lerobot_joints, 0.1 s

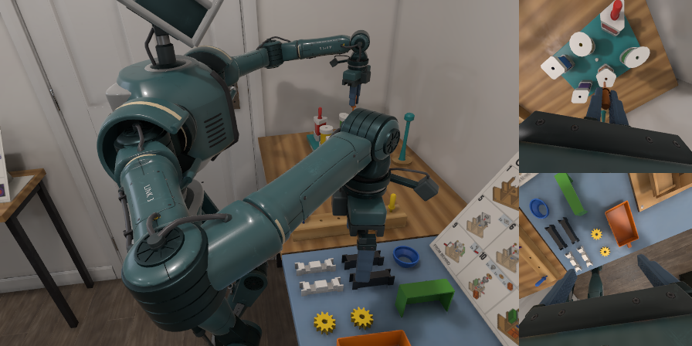R joints 94 65 -83 112 -84 99 -133, 413 -298 245, 0 0 -100, 0 -100 0, 110. L joints 87 63 -81 72 -95 98 -27, 505 473 209, -1 3 -100, 59 80 2, 13. Torso joints 413. Base. Camera 324 -721 660, -13 84 -53, 99 11 -7
{"right_j1.pos": 94.3, "right_j2.pos": 65.3, "right_j3.pos": -82.8, "right_j4.pos": 112.1, "right_j5.pos": -84.2, "right_j6.pos": 99.4, "right_j7.pos": -132.6, "right_grip.pos": 100, "left_j1.pos": 87.5, "left_j2.pos": 62.5, "left_j3.pos": -80.5, "left_j4.pos": 72.0, "left_j5.pos": -94.9, "left_j6.pos": 97.6, "left_j7.pos": -27.4, "left_grip.pos": 12, "t1.pos": 412.6, "forward.pos": 0.0, "left.pos": 0.0, "turn_left.pos": 0.0}

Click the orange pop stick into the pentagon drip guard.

{"right_j1.pos": 94.3, "right_j2.pos": 65.3, "right_j3.pos": -82.8, "right_j4.pos": 112.1, "right_j5.pos": -84.2, "right_j6.pos": 99.4, "right_j7.pos": -132.6, "right_grip.pos": 100, "left_j1.pos": 86.1, "left_j2.pos": 62.4, "left_j3.pos": -80.8, "left_j4.pos": 70.9, "left_j5.pos": -95.6, "left_j6.pos": 95.7, "left_j7.pos": -28.4, "left_grip.pos": 0, "t1.pos": 412.6, "forward.pos": 0.0, "left.pos": 0.0, "turn_left.pos": 0.0}
